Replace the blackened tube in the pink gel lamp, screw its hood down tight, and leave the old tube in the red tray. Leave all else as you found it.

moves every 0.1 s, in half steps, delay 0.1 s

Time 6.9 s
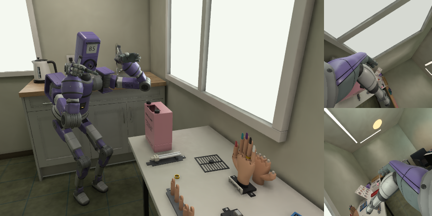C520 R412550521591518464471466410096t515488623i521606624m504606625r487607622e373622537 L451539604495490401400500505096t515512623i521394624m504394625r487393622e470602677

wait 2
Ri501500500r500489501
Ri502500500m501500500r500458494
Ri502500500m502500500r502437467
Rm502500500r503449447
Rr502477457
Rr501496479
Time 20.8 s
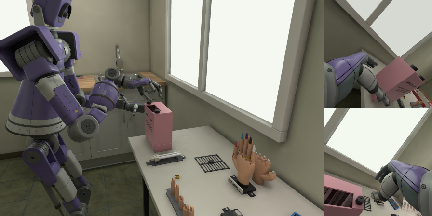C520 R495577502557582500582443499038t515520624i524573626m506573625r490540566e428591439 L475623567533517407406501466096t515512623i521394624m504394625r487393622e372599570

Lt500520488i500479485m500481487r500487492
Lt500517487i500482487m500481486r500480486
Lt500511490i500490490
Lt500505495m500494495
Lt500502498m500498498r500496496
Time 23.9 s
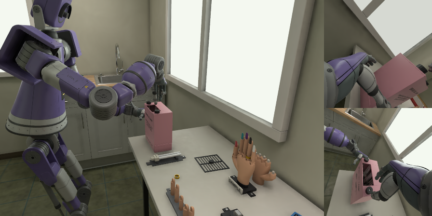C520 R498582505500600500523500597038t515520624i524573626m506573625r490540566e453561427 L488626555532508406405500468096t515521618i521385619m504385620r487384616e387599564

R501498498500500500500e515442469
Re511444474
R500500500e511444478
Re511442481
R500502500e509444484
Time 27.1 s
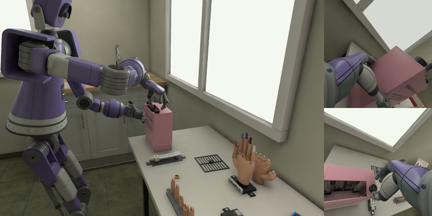C520 R498591505500600500597500478038t515520624i524573626m506573625r490540566e462543435 L492626545532508406405500468096t515517620i521391622m504399625r488399621e387600561

R500518500 Lt501471505i499515504m500509501r500504501
Lt500476503m500510501r500506501
R500502500 Lt500473505i500516505m500515500
hold
hold
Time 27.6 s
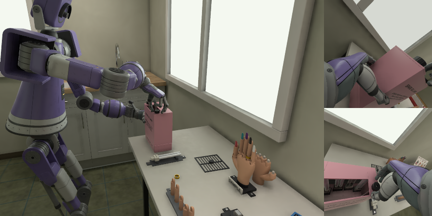C520 R498595505500600500597500476038t515520624i524573626m506573625r490540566e462545436 L491626545532508406405500468096t515510622i521395624m504400626r488399622e387600561

Lm500511500r500504501
hold
hold
Rt500505500i500494500m500495500 L500500497t502468505i499517504r500502500
R500500497500498500500 L500500500
Rt500505500i500494500m500495500
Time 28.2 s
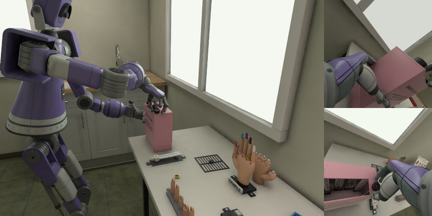C520 R498595505500600500597500476036t515521624i524572626m506572625r490540566e462545436 L492626545532508406405500468096t514515622i521394624m504401626r487400622e388600561

R500500500500496500500t500504500i500494500m500495500
R500500500500496500500t500504500i500494500m500495500 Li500515504r500504501
R500500500500496500500t500504500i500494500m500495500
R500500500500496500500t500499500m500495500
R500500500500494500500i500499499m500495500
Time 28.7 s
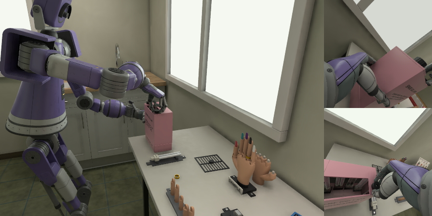C520 R497595505500600500598500479022t515527625i524563626m506564625r490540566e462545435 L491626545532508406405500468096t514514622i521394624m504400626r487400622e388600561

R500500500500492500500m500495500
R500500500500486500500t500512498i499493498m500496498r500500499
R500500500500452500500t501520495i498488497m500493496r500500497
R499500502499414502500e485478431
R498500499500394500500t502520494i498488496m500493496r500500497
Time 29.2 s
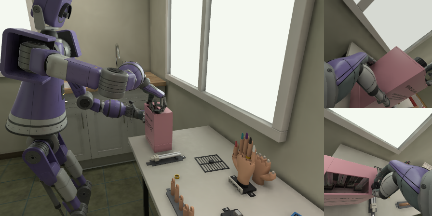C520 R498595505500600500600500496019t515528625i524562626m506560625r490540565e461544431 L492626545532508406405500468096t514514622i521393624m504400626r487400622e388600561

R498500499502392501500t502521493i498486496m500491496r500500497 Lt501471505r500503500
R498502499502400501500t502523492i498485495e486472451
R498502499502408501500t503525491i497483494m499488495r500500497e495464472
R498500499502412501500r500501497
R498500499500418500500
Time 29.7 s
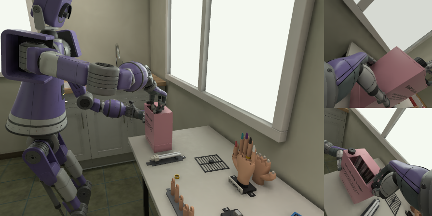C520 R498595505500600500565500576017t515530624i525562626m506561625r490540561e457537416 L492626545532508405405500468096t514514622i521394624m504400626r487400622e388600561

R501500498500420500500r500501497
R501500498499414502500
R500500497499410502500
R498502499499404502500i496482493r500501499
R498502499499396502500
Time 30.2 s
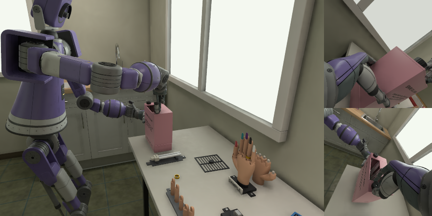C520 R498595505501600500495500600017t516530624i525563626m505560625r490542557e459538422 L492626545532508406405500468096t514514622i521394624m504400626r487400622e388600561

R498500499499414502500
R498500499499454502500e511494547
hold
R500500497500498500500t501525491m501490495r500501500
Lt502470505i499516504r500504501
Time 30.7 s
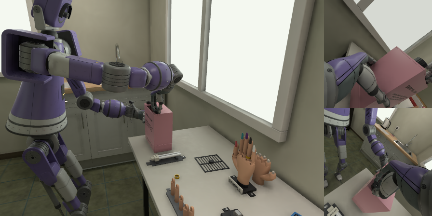C520 R497595505500600500442500582017t516529624i524563626m505560625r490543556e463540436 L492626545532508405405500468096t514514622i521394624m504400626r487400622e388600561

hold
Rt502513496i499491497m500494497
R500500497498504499500t501500500i500501500m499499500r500499500
R500500497498506499500t501499500m499500500
R500500500500510500500t501498500i499502500m499501500
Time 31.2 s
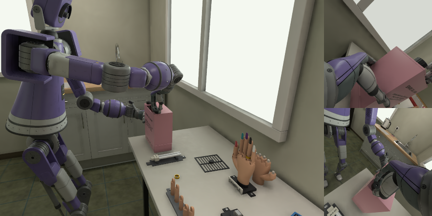C520 R497595505500600500443500582019t514529624i524563626m506561625r490543556e463540436 L492626545532508406405500468096t514514622i521395624m504401626r487400622e388600561

R500500500500532500500t501498500i500502500m500501499
R501500498500568500500t501498500i500502500m500502500
R500500497500592500500t501496500i500505500m500507500r500499504e477486418
R498500499500598500500t500498500i500504499m501506500r500498506
R499498502502594501500m501505500r500498506
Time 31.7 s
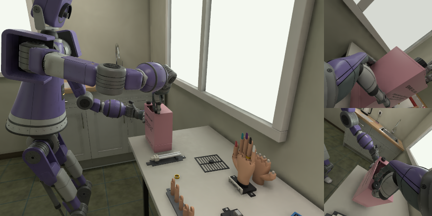C520 R498595505500600499481501598026t515525624i524567626m505565625r490542557e460539425 L492626545532508406405500468096t515514622i521395624m504401626r487400622e388600561

R498500503503588500500m501501500r500499505 L500500500
R499500502502582501500r500500504e490494476
R499500502500580500500i500499500e492520490
R500500500500588500500r500500502
R502498501501596498500
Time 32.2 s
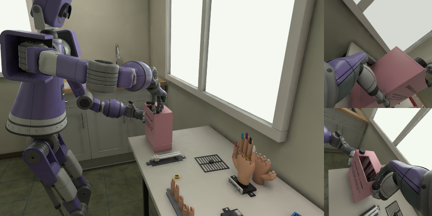C520 R497596505499600499555501584031t515524624i524570625m506569625r490540565e457536416 L492626545532508406405500468096t514514622i521395624m504401626r487400622e388600561

R502498501501602498500
R502500501500606500500
R502500501498610499500e524522580
R502500501498598499500
R500498500498564499500
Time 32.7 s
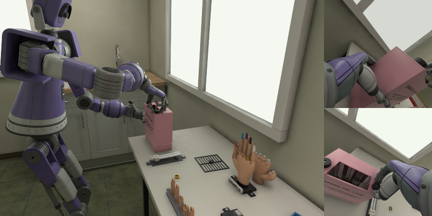C520 R497595505500600501600500510030t515524624i524569625m506569625r490540566e460543427 L492626545532508406405500468096t514514622i521395624m504401626r487400622e387600561

hold
R500502497
hold
hold
hold
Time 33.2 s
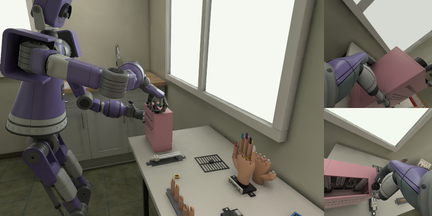C520 R497595505500600500598500482030t515524624i524569625m506569625r490540566e462545434 L492626545532508406405500468096t514514622i521395624m504401626r487400622e387600561

Rt500505500i500496500m500495500
R502500501500498500500
R502500501500496500500i500496500m500495500
R500500500500494500500t500499500i500496500m500495500 Lt501471505i500514504r501503500
R501500498500492500500i500496500m500495500
R501500498500484500500i500495500m500499500
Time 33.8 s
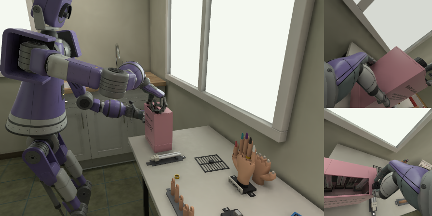C520 R498595505500600500599500484022t515527624i524564625m506564626r490540566e462545434 L492626545532508406405500468096t514514622i521394624m504400626r487400622e387600561

R500502500500450500500i500495500
R498502499500416500500t500502500i500499500m500498499e484478432
R498500499500396500500t500508498i499498499m500495498r500500499
R498500499502392501500t501514497i499495498m500493498r500500497
R498500499500398503500t501515496i499492497m500493497e486468454
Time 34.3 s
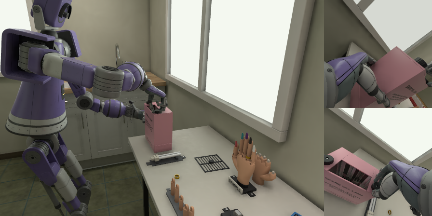C520 R498595505500600499593500536021t515526624i524563626m506561625r490540566e459541422 L492626545532508406405500468096t514514622i521393624m504401626r488400622e388600561

R498500499502406501500r500500497
R500500500502410501500t500512497i498491497r500500497
R500500500502416501500 Li499516504r500504501
R500498500500418500500r500500497
R501498498500416500500
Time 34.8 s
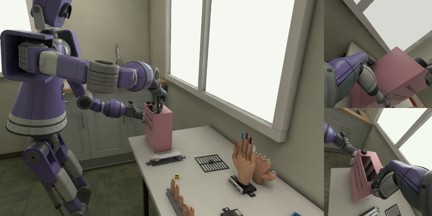C520 R498595505500600499536501593019t516528624i524562625m507561625r490540561e457536417 L492626545532508406405500468096t514514622i521394624m504401626r488400622e388600561

R501500498502408501500t499512496r500501497
R500500497502402501500
R498500499502394501500
R500498500500414500500t498512497r500501498
R500498500499456502500
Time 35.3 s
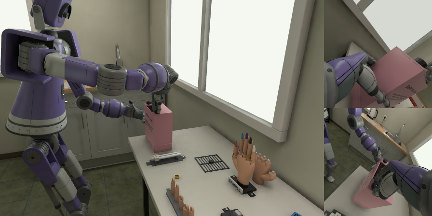C520 R498595505500600500455500589018t516529624i524563626m507561625r490541558e462541432 L492626545532508406405500468096t514514622i520395624m504401626r487400622e387600561

hold
hold
hold
R501498498500504500500t500506499i499495499m500496499
R501498498500514500500t501500500i500499500m500499500
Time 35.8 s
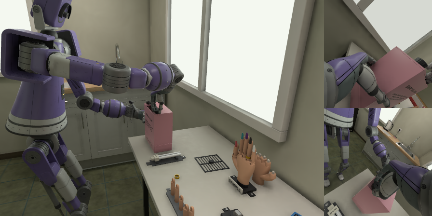C520 R497595505500600500439500579019t515529624i524563625m507561625r490542556e463541438 L492626545532508406405500468096t514514622i520395624m504401626r487400622e388600561

R501500498498550499500t500499500i500501500m500501500e490496444
R501500498498588499500t500498500i500501500m500501500
R500500497500602500500t500498500i500502500m500502500 Lt502471505i500512504
R498498499503600500500t500497499i500502499m500502499e477478425
R499498502503596500500t500498500i499504499m500503499
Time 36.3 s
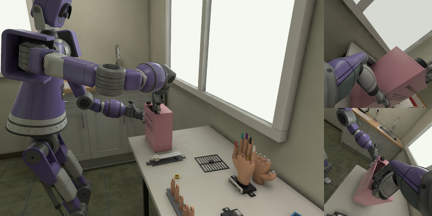C520 R498595505500600499484501599024t515526624i524565626m507564626r490542556e460540424 L492626545532508406405500468096t514514622i521394624m504400626r487400622e387600561

R499498502503588500500t500499500m500503499e486482464
R497500500502584501500i500503500m500504500r500499502
R497500500500584500500r500499505 Li499516504r500503500
R499500502500588500500r500499505
R500500503501594498500r500499506
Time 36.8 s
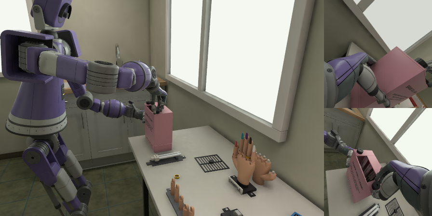C520 R497595504499600499560501580030t515524624i524569625m507569625r490541558e457536416 L492626545532508406405500468096t514515622i521392623m504401626r487401622e387600561

R502498501501604498500r500499505
R502498501501608498500r500500504
R500500503500612500500e522522587
R499500502498590499500r500500501
R499500502498548499500
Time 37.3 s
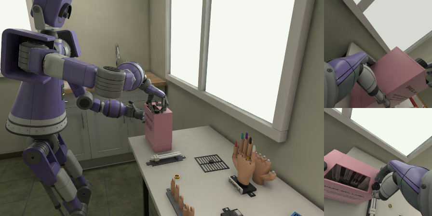C520 R498595505500600501600500502030t515524624i524570625m507569625r490540565e461543428 L492626545532508406405500468096t514515622i520393623m504401626r487401622e387600561

hold
hold
hold
R500500500499498502500t500504500i500496500m499495500
R500500500499496502500
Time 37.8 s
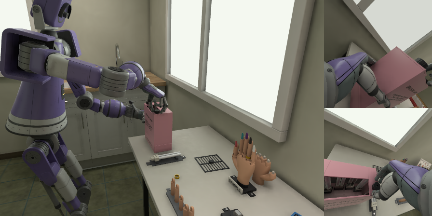C520 R498595505500600501598500481030t515524624i524570625m507569625r490540566e462544434 L492626545532508406405500468096t515515622i520393624m504401626r487401622e388600561

R500498500500496500500t500504500i500496500m500495500
R500498500500494500500t500499500i500496500m500495500
R500500500500492500500t500498500i500496500m500495500
R501500498500484500500i500496500m500501500
R500500500500452500500i500495500m500501500
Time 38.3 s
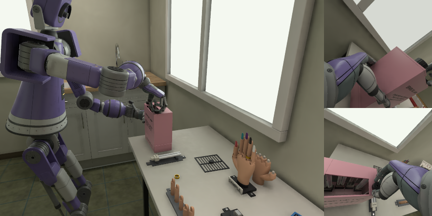C520 R498595505500600500599500486023t515525624i524563625m506563626r490540566e462543433 L492626545532508406405500468096t514515622i520393624m504401626r487401622e388600561

R500500500500416500500i500495500e485480431
R498500499500396500500i500495500 Lt501470505i500516504m500509499r500503501
R497502498502392501500t500506499i499498499m500497499
R498500499502398501500t500512498i498495498m500495498r500500497e486468454
R500500497502408501500t501515496i498493497m500493497
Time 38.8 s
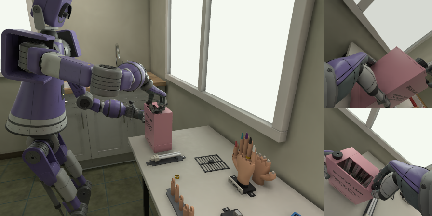C520 R497595505500600499585501553022t515525624i524561626m506563625r490540566e458539419 L492626545532508406405500468096t514515622i521393624m504401626r487401622e387600561

R501500498502414501500t500513497i499492497r500500497
R503498500502418501500t500513497i499490497m500493498r500500497
R503498500503418500500
R503498500501416498500r500500497
R501500498500408500500
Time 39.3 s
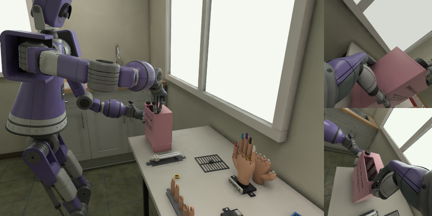C520 R497595505500600500524500597018t516528624i524561626m507561625r490540561e458536417 L492626545532508406405500468096t514515622i521393624m504401625r487401623e387600561

R501500498499402502500r500501497
R501500498500394503500
R500500500502412501500
R500500500502452501500t499512497r500501498
hold
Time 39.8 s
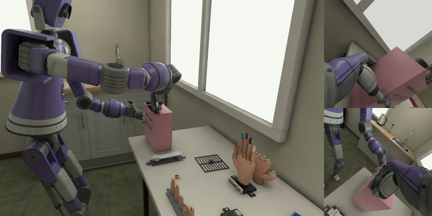C520 R497595505500600500444500583018t516528624i525561626m507561625r490541558e463541435 L492626545532508406405500468096t515515622i521393624m504402625r487401623e387600561

R501500498
hold
Rt499507498i499494498m500496498r500501500
R503498500498504499500t500501500i500499500m500499500r500500501 Lr500502500
R503500500498526499500t500499500i500501500m500501500r500500501
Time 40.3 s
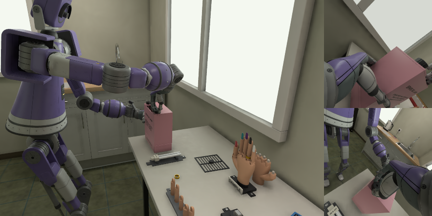C520 R497595505500600501439499579019t516528624i525562626m507561625r490542556e463541438 L492626545532508406405500468096t515515622i521393624m504401625r487401623e387600561

R501500498498566499500t500498500i500502500m500502500r500499500e485494431
R501500498500594500500t500498500i499502500m500502500
R500498497502600501500t500497500i499502500m500502500
R498500499502598501500t500496500i499507499m500506500r500499503e480474435
R499500502502592501500t499498500r500499505
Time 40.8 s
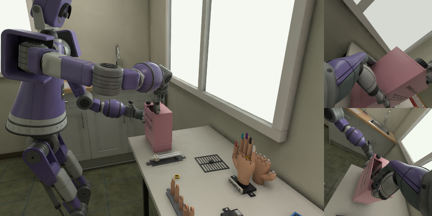C520 R498595505500600499501501600026t516525624i524566626m507565626r490542556e459539422 L492626545532508406405500468096t514515622i521393624m504401625r487401622e387600561

R499500502502586501500t499500500r500499505e486502471
R497500500502586501500i499500500r500499506
R498502499500590500500i500498500m499500500r500500505
R502498501500594497500
R503500502501602498500
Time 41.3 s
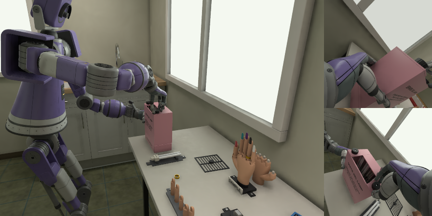C520 R497595505499600499571501571031t515524624i524570626m506570626r490540565e457538416 L492626545532508406405500468096t514515622i521393624m504401625r487401622e387600561

R502500501501610498500r500500501
R502500501500612500500
R502498501498602499500
R500500500498564499500
hold
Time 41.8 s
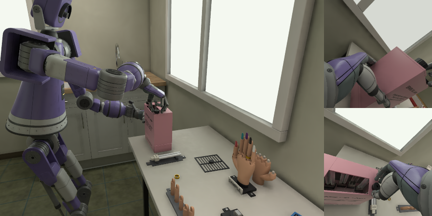C520 R498595505500600501599500488031t515524624i524569625m506570626r490540566e460545430 L492626545532508406405500468096t514515622i521393624m504401625r487401622e387600561

hold
hold
R500500500499498502500t500503500i500496500m500496500
R500500500499496502500t500505500i500495500m500494500
R500500500500496500500t500505500i500494500m500494500e502492497
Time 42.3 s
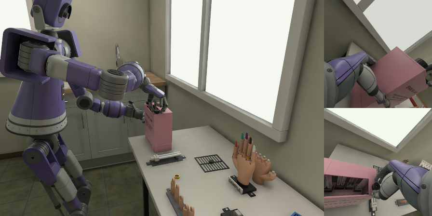C520 R498595505500600500599500485028t515525624i524567626m506568626r490540566e461546433 L492626545532508406405500468096t514515622i521393624m504401625r487401622e387600561

R500500500500494500500t500499500i500494500m500494500
R500500500500492500500t500499500i500494500m500494500
R500500500500484500500i500494500m500499500
R500502500500452500500t500503500i499498500m500498499
R498502499500414500500t500509498i499498499m500496498r500500499
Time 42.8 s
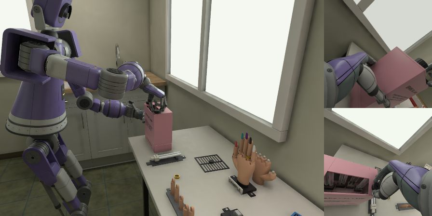C520 R498595505500600500600500495021t515525625i524560626m506561626r490540566e461545431 L492626545532508406405500468096t514515622i521393624m504401625r487401622e387600561

R500500497500394500500t501513497i499496498m500494497r500500497e478474423
R498500499500390500500t500516496i499493497m500493497
R500500500502398501500i499492497r500500497e488466458
R501500498502406501500t499514496m500493497r500500497
R501498498502412501500
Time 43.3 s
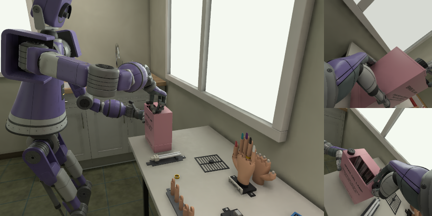C520 R497595505500600499566501575018t516528624i524560625m506561625r490540563e457539417 L492626545532508406405500468096t514515622i521393624m504401625r487401622e388600561

R502498497500414500500r500500497
R503500500500414500500
R503500500502410501500t498513496r500501497
R503498500502404501500
R503500500502396501500e524510580
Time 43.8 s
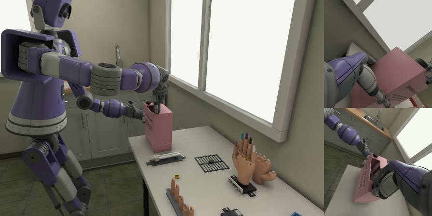C520 R497595505500600500495500600018t517528624i525561625m506561625r490541558e459539420 L492626545532508406405500468096t514515622i521393624m504401625r487401622e387600561

R503500500500392500500r500501498
R503498500500420500500
R500498500500462500500
hold
hold
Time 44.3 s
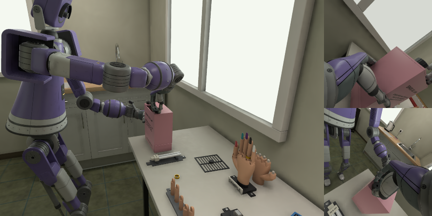C520 R497595505500600500437500577018t516528624i524561625m506561625r490542556e463540438 L492626545532508406405500468096t515515622i521393624m504401625r487401622e387600561

hold
R503500500500504500500t499511497r500501500
R503500500500514500500t499505499i499497499m500497499 Lt499471505m501509500r501502500
R501500498500550500500t500499500i500501500m500501500r500499500
R501500498500586500500r500499500e479494415
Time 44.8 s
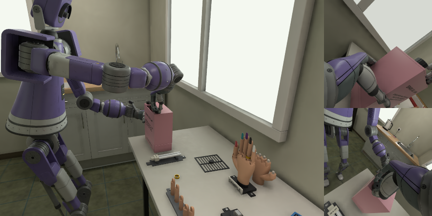C520 R497595505500600500442500582019t515528624i524561625m506562626r490543556e463541437 L492626545532508406405500468096t515515622i521393624m504401625r488401622e387600561

R501500498500604500500t500498500i500502500m500501500
R501498498500602500500t500498500i500502500m500502500
R500500500502594501500t500496500i500503500m500503500
R499500502502588501500t500497500i499506499m500506499r500499504
R496500502502584501500t500499500r500499505e490498476
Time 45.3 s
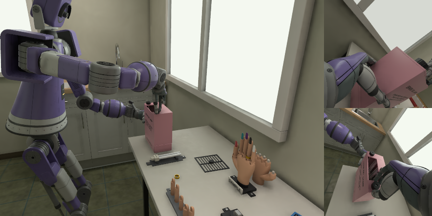C520 R498595505500600499524501597027t515524624i525566626m506566626r490542556e458537418 L492626545532508406405500468096t514515622i521393624m504401625r488401622e387599561

R496500502500586500500i499503500r500499505e492522490
R500500500500590500500m500501500r500499506
R503498502501598498500i500499500
R503498502501606498500i500499500r500500504 Lt501471505r500503500
R502500501500612497500
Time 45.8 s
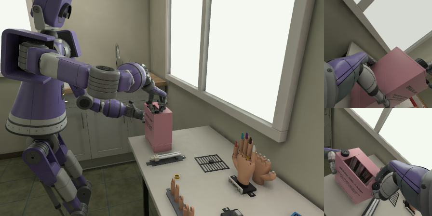C520 R497595505499600500587501549031t515524624i524570625m507570625r490540565e457541418 L492626545532508406405500468096t514515622i521393624m504401625r488401622e387600561

R500500500498612499500e524520585
R500500500498586499500
R500498500498542499500
hold
hold
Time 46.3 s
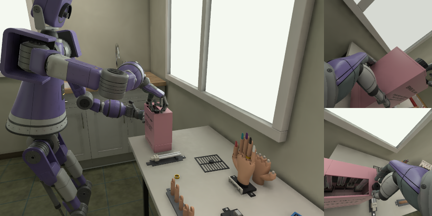C520 R497595505500600501599500484031t515524624i524569625m507570625r490540566e461545433 L492626545532508406405500468096t514515622i521393624m504401625r488401622e387600561

Ri500499500
Rt500504500i500495500m500496500
R500500500499498502500
R500500500500496500500t500504500i500495500m500495500 Lt502471505r499504501
R500500500500494500500t499499500i500495500m500495500
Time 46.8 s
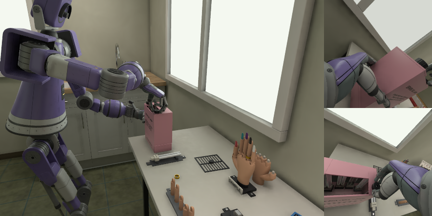C520 R497595505500600500599500485024t516526624i524565625m506566625r490540566e461545433 L492626545532508406405500468096t514515622i521393624m504401625r488401622e387600561

R500502500500492500500i500495500m500495500
R500500500500484500500i500494500m500495500
R500500500500450500500t500503499i499498499m500499499
R498502499500414500500t501510498i499497498m500498498r500500498e483480430
R498502499500396500500t501515497i499495498m500496498r500500497
